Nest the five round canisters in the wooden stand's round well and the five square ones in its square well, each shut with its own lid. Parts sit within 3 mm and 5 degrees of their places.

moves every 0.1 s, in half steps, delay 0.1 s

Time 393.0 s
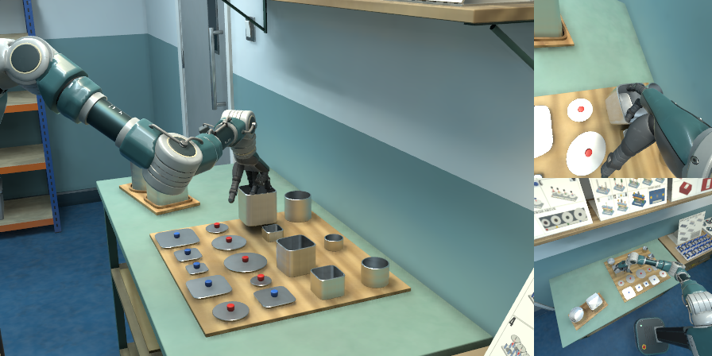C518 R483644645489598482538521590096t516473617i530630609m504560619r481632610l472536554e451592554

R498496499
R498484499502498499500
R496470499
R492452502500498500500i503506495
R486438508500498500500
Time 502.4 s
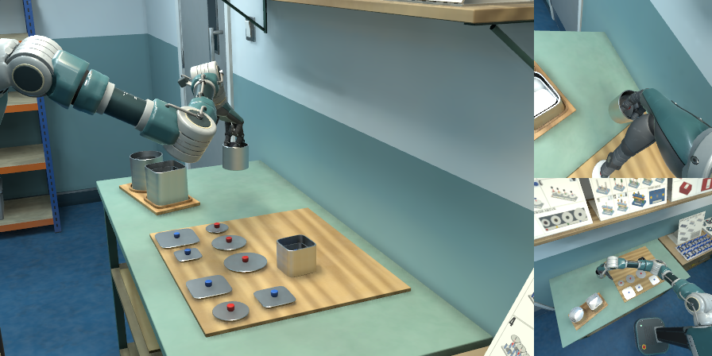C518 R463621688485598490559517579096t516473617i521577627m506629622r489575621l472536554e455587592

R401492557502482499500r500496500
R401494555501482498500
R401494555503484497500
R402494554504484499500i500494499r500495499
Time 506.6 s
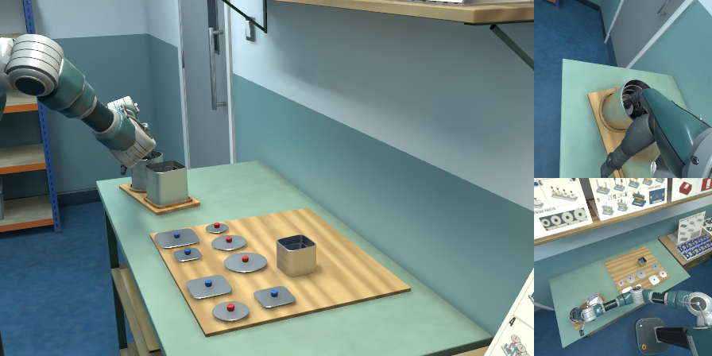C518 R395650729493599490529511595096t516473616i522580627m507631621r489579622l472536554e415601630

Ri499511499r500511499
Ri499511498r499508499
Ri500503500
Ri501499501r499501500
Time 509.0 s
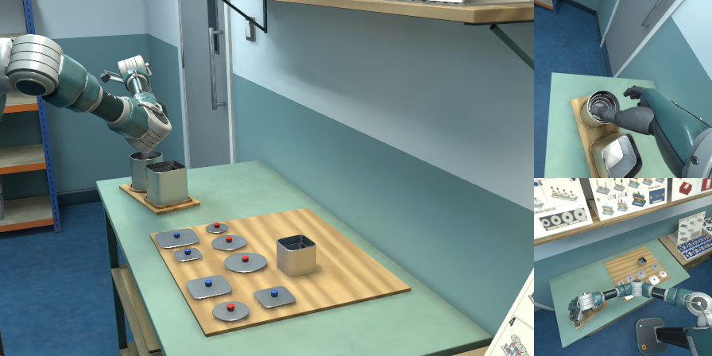C518 R407620725493599491529511595057t578555604i531622614m506632620r481621616l466585607e425592632

R561508408t495515491i501506496l493513492
R561510408t493508497l496506495
R561512408498502501500t496506497
R563512407
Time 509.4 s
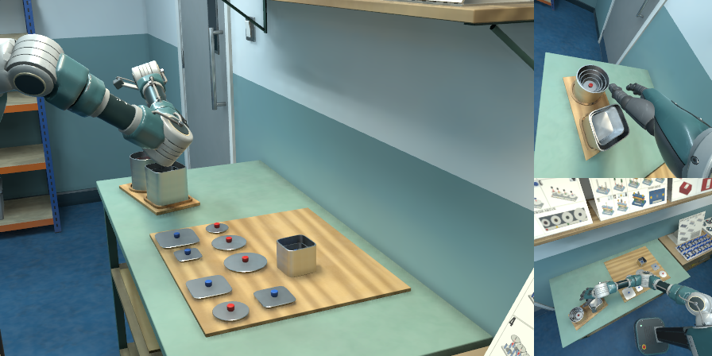C518 R421622706493599491529511595036t570584589i532631609m506640614r479632609l454610596e440595613

R563512407l500501500
R563512407
R562512405498500501500
R561512408
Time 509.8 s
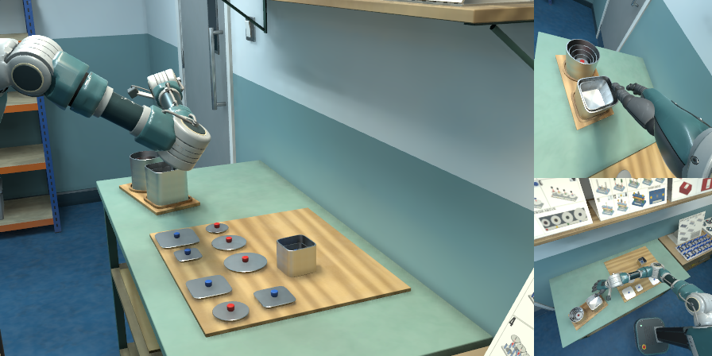C518 R435625686493599491530511595033t568588587i532631609m506640614r479632609l454611595e452591592

R557510411e532456401
R557510411498500501500e507486401
R559512408e489506402
R562514405498502501500
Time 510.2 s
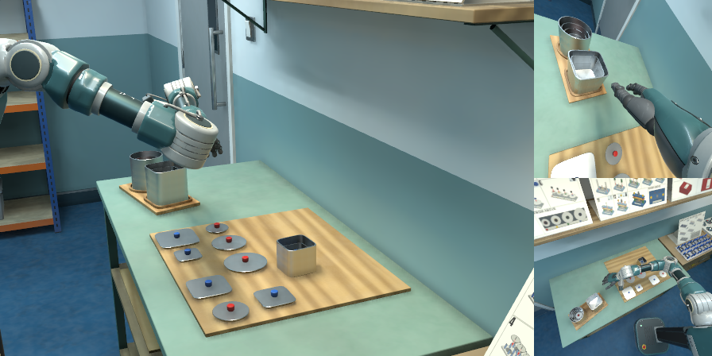C518 R447627667492599490529511595033t568588587i532631609m506640614r479632609l454611595e459584570

R562514405
R562514403
R562514405
R562514405496500501500
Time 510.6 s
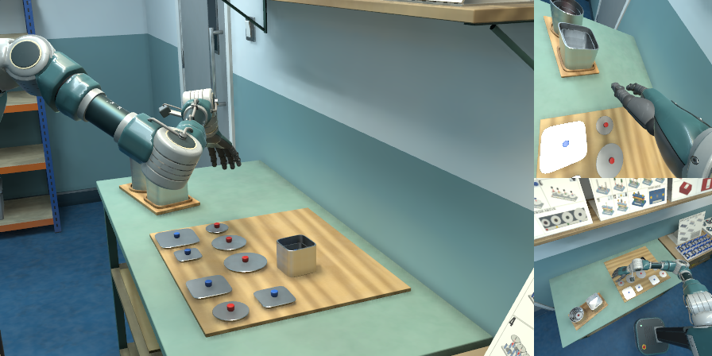C518 R461629647492599491530511595033t568588587i532631609m506640614r479632609l454611595e452587549

R560512406
R561512408
R561512408
R557512411
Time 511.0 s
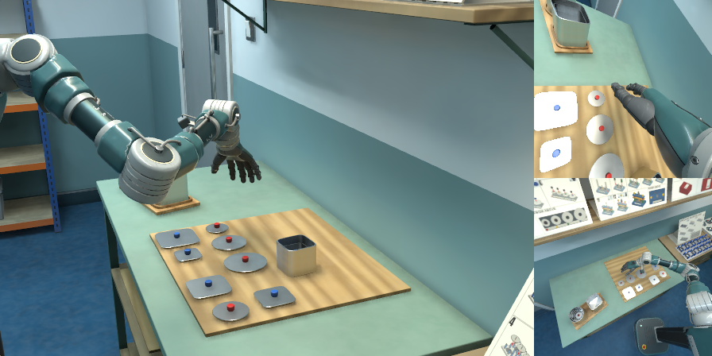C518 R475632627492599489530513595033t568588587i532631609m506640614r479632609l454611595e444589534

R555512418
R543510435e479508483
R529506453498502501500e481522497
R515502478e489520505
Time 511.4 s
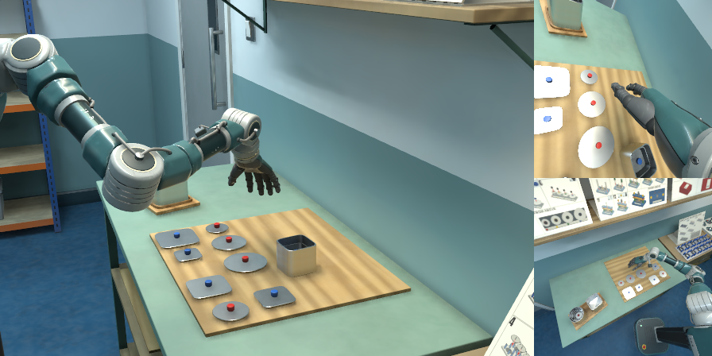C518 R486634611492599489530513594033t568588587i532631609m506640614r479632609l454611595e438589526

R504502493
hold
hold
hold
hold
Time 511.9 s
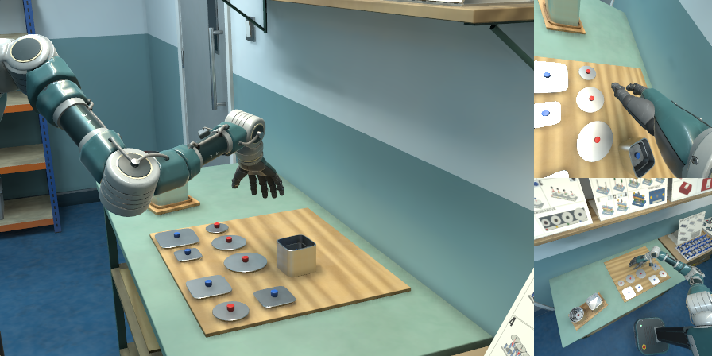C518 R487635609492599489531513594033t568588587i532631609m506640614r479632609l454611595e436592526

R497498503
R497500505
hold
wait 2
Rt501492505i491497504r507489507l508498503
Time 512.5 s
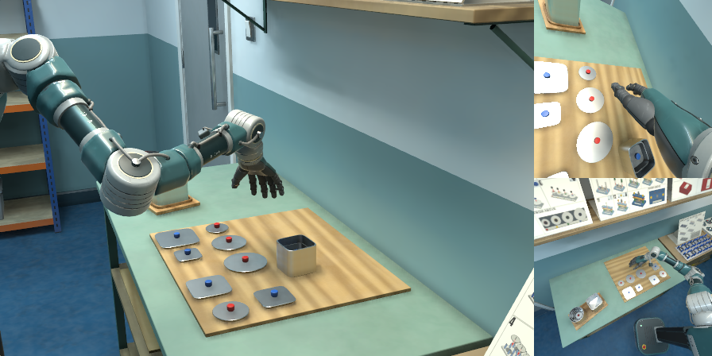C518 R487635609492599489531513594033t568588587i532631609m506640614r479632609l454611595e436592527

Rt499494504
Rt503491504i492490507r505489507l507492506
Rt517474507i497489507r502488506l496489506
Rt518474507i498489507r501488505l496489505
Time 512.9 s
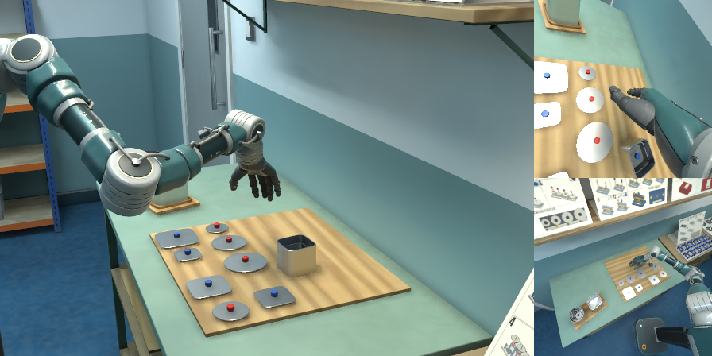C518 R487635609492599489531513594037t570580591i523623616m506640614r486620617l462606600e436592527

Rt516473505i499489505r501489504l496489505
Rt510470503i499492504r501492502l497488504
Rt504472504i500491504r500493501l498489503
Rt503474502i500492503r500495501l500489503
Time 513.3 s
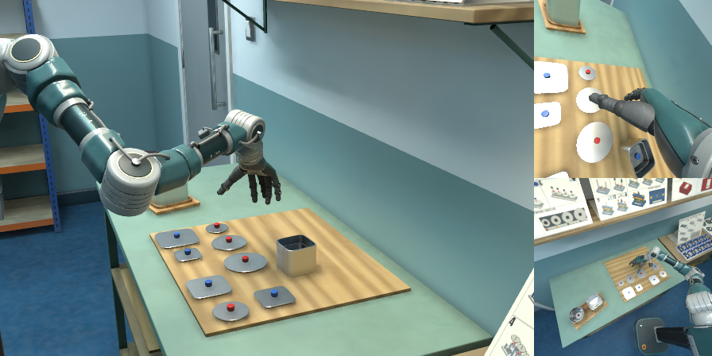C518 R487635609492599489531513594066t590544599i521609623m506640614r487607622l456591606e436592527

Rt504475498i500497501r500495500l503490502
Rt504474496r500495500l503490502
Rt503474495i500500499l503490501
R500500500t500474494i500498500r500496500l503490501
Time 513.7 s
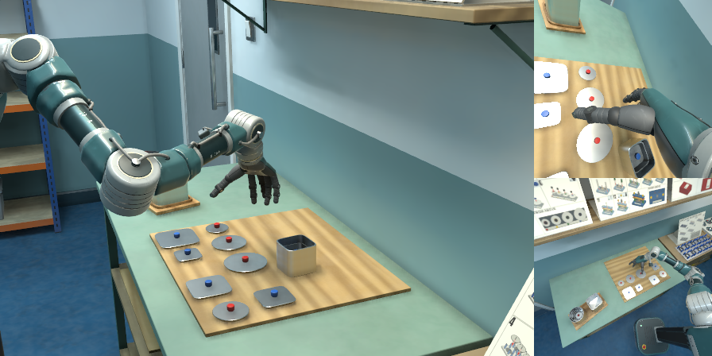C518 R487635609492599489531513594096t594512598i522605624m506640614r487600622l458578609e436592527

R508502490t495474495i500496501r500496500l504490500
R520504474500498500500t491476497i500494501l504490500
R533506452t493484499l504490499
R542508438t494492501l504491498
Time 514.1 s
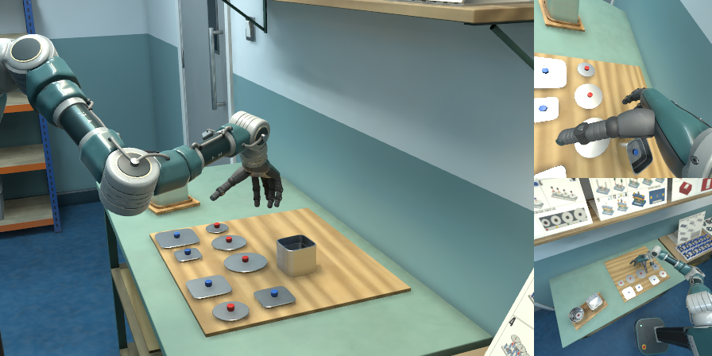C518 R491635605492599489530513594096t588481593i521599625m506640614r487596622l462565609e436591526

R549510425t492496505i500497500l503491498
R552512421t488495506l502492497
R550516423t486495507l501492497
R547518432t486495506l501492496
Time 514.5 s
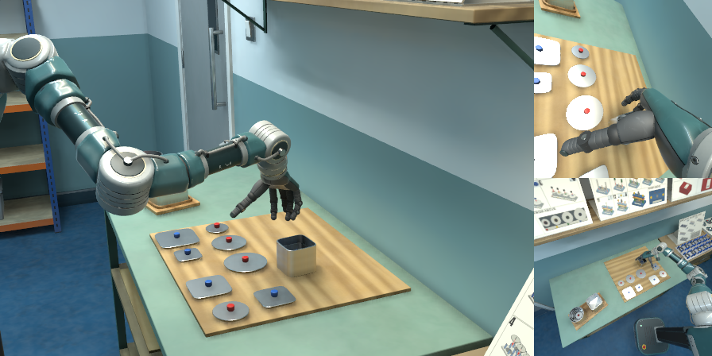C518 R502638589492599489530513594096t577476600i521595625m506640614r487595622l466554606e434590524

R533520452498502501500t485497507l501492496
R520520472t483498507l500493496
R508512490t483498506l500493496
R499504498t484499505l500493495
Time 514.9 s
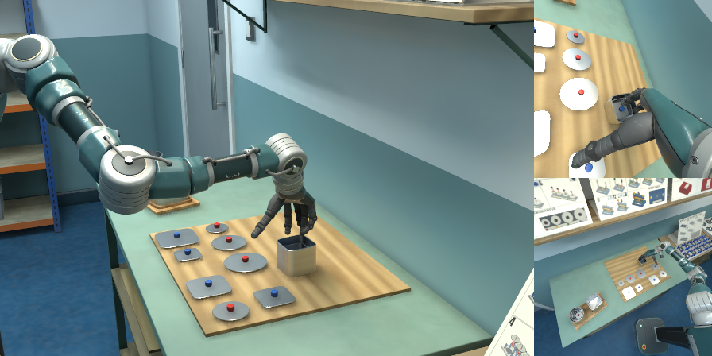C518 R509642579491599488531514594096t557471608i521595625m506640614r487595622l471549603e435590524

Rt483500505l500493495
Rt482500504l500493495
R499500502t482500503l499493495
Rt483501502l499493495
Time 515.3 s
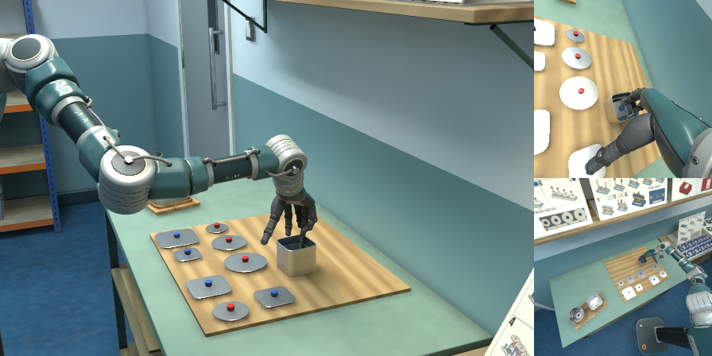C518 R509643579491599488531514594096t535471615i521595625m506640614r487595622l475546598e435590524

Rt483501501l499493495
Rl499493494
Rl499494494
Rl498493494
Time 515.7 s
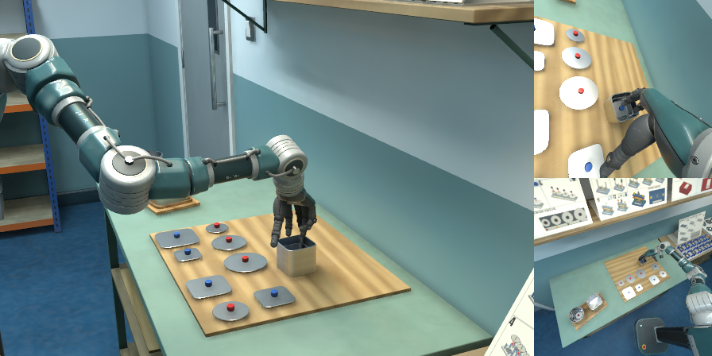C518 R509643579491599488531514594096t517472616i521595625m506640614r487595622l479541592e435590524

Rl496494494
Rl495494494
R496506499l495494494
R493516498l495495493
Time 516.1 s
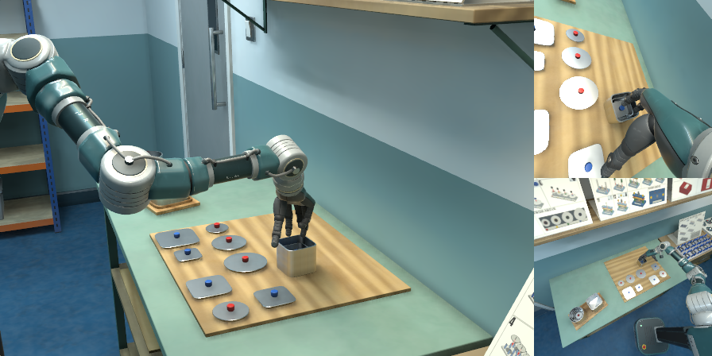C518 R509643579491599488531514594096t516472616i521595625m506640614r487595622l478533583e435590524

R491530496499498502500l496496493
R493538498l496496493
R496532501500500500500l496497493
R502520506
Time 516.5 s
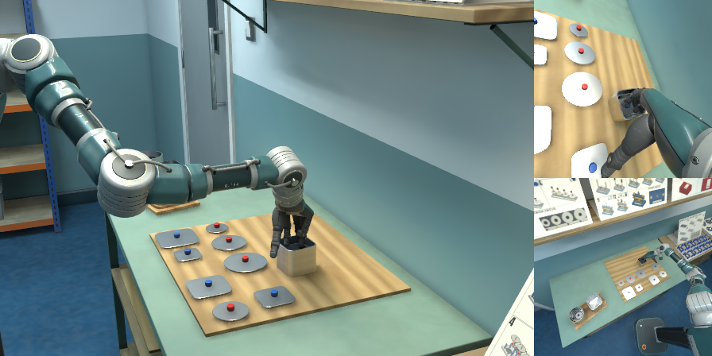C518 R508649578490599487530515594096t516472616i521595625m506640614r487595622l477527573e435592525

R502508506l497500496
Rl497501497
R499500502
Rl497501498
Rl498501498
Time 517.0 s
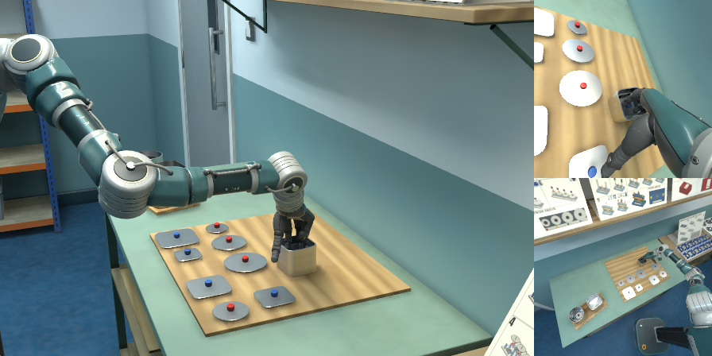C518 R508651579491599488530515594096t516472616i521595625m506640614r487595622l475527566e435593526

R498498501l498501498
Rl498501498
Rl498501498
Ri500490501r500489501l498501498
Ri501489501r499489501l498501498
Ri502494502r497491501l498502498
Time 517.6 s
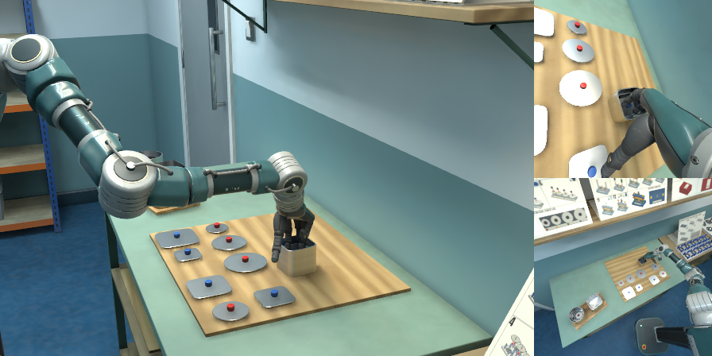C518 R509651579491599488530515594096t516472616i521590626m506640614r487590623l474529562e435593526

Ri502495501r498492501l498502498
Ri501495501r498492501l498502498
Ri501495501r498492500l498502498
Ri501495501r498490500l498502498
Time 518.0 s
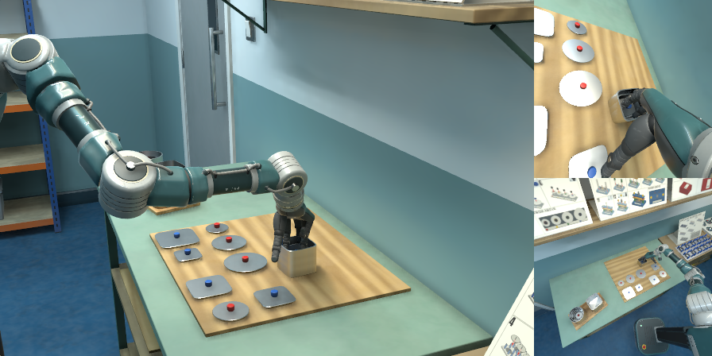C518 R509651579491599488530514594096t516472616i523583627m505639615r484582624l474532558e435593526

Ri501495501r499489499l498502498
Ri500493500l498502498
Rm502504497
Ri500497500m502505496r500494499l499502499
